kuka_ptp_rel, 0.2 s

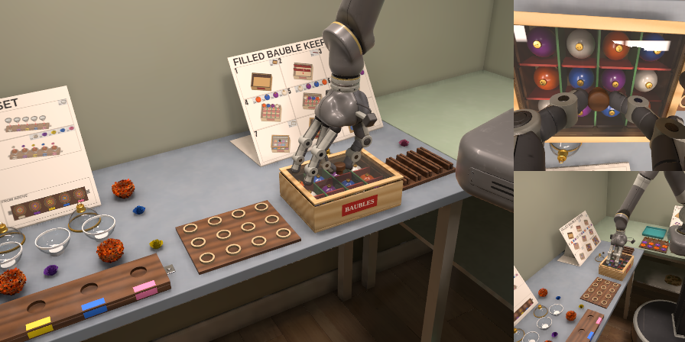R joints -15 30 -6 128 9 26 -86, 475 81 903, 2 5 -100, 25 97 5, 20, tips 0 -24 176, 30 95 176, 0 19 178, -30 95 176. Torso joints 822. Base. Camera -213 811 1455, 70 -51 -49, -62 -78 -7

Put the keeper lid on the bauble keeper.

PTP_REL {A1 0.16, A2 0.51, A3 0.07, A4 -0.08, A5 0.55, A6 -0.47, A7 -0.39}
GRIP(5.1)
